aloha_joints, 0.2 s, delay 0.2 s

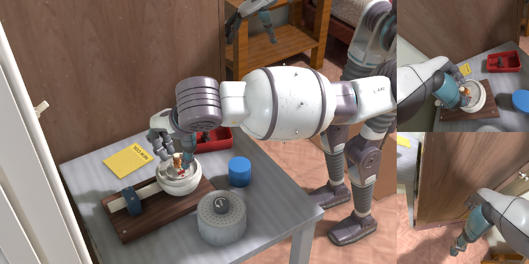R joints -5 33 -29 142 -13 -99 65, 360 -193 884, 0 -1 -100, 89 -47 0, 119, tips 21 -14 152, 30 130 154, 6 130 155. L joints 50 30 -24 68 69 -81 -57, 777 282 931, 0 0 -100, -40 92 0, 37, tips 21 -29 153, 30 -88 154, 5 -83 154. Torso joints 568. Base. Camera 951 1017 1659, -23 -72 -66, -94 35 -6
[0.864, 0.522, -0.417, 1.193, 1.213, -1.419, -0.995, 0.31, 0.021, -0.029, 0.153, 0.030, -0.088, 0.154, 0.005, -0.083, 0.154, -0.086, 0.570, -0.508, 2.476, -0.232, -1.730, 1.126, 1.00, 0.021, -0.014, 0.152, 0.030, 0.130, 0.154, 0.006, 0.130, 0.155, 0.568, 0.000, 0.000, 0.000]

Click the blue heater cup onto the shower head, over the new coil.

[0.872, 0.545, -0.404, 1.266, 1.211, -1.451, -0.917, 0.58, 0.021, -0.011, 0.153, 0.030, -0.105, 0.154, 0.005, -0.103, 0.154, -0.088, 0.571, -0.509, 2.476, -0.232, -1.730, 1.127, 1.00, 0.021, -0.014, 0.152, 0.030, 0.130, 0.154, 0.006, 0.130, 0.155, 0.568, 0.000, 0.000, 0.000]
